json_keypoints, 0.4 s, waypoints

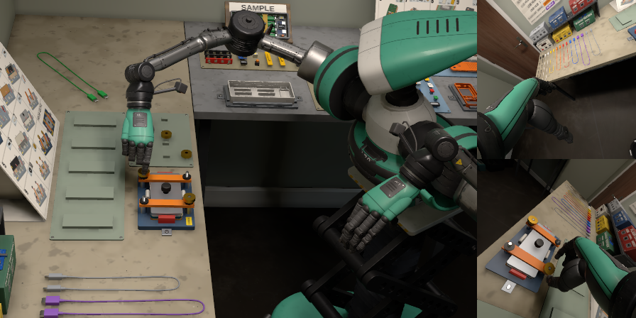R 624 -258 82, 0 0 -100, 37 93 0, 25, tips 15 19 125, 15 75 125, 7 43 74, -10 41 66, -21 39 60. L 399 327 257, 0 -1 -100, -100 1 0, 96, tips 15 12 123, 21 -106 124, 4 -106 125, -13 -107 122, -28 -104 102. Base. Camera 1270 1199 1247, -43 -69 -58, -88 47 10
{"right": {"points": [623.2, -257.0, 202.0, 615.3, -278.3, 82.1, 631.9, -236.9, 81.9], "thumb": [14.7, 19.2, 124.7], "index": [15.4, 74.7, 125.2], "middle": [6.5, 43.0, 74.3], "ring": [-9.6, 40.7, 65.5], "little": [-21.5, 39.3, 59.6]}, "left": {"points": [399.1, 328.9, 377.5, 341.0, 327.7, 257.5, 457.0, 326.8, 257.4], "thumb": [15.1, 12.0, 123.1], "index": [21.1, -105.7, 124.2], "middle": [4.0, -106.2, 125.3], "ring": [-12.5, -106.9, 121.6], "little": [-28.1, -104.4, 102.2]}, "base": [0.0, 0.0, 0.000]}

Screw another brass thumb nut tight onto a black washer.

{"right": {"points": [624.1, -258.3, 202.7, 616.5, -279.9, 82.8, 632.3, -238.1, 82.6], "thumb": [14.9, 19.1, 124.7], "index": [15.4, 74.7, 125.1], "middle": [6.5, 43.2, 73.9], "ring": [-9.6, 40.7, 65.7], "little": [-21.2, 39.4, 59.0]}, "left": {"points": [399.0, 328.9, 377.5, 340.9, 327.7, 257.6, 456.9, 326.8, 257.5]}, "base": [0.1, -0.1, 0.000]}
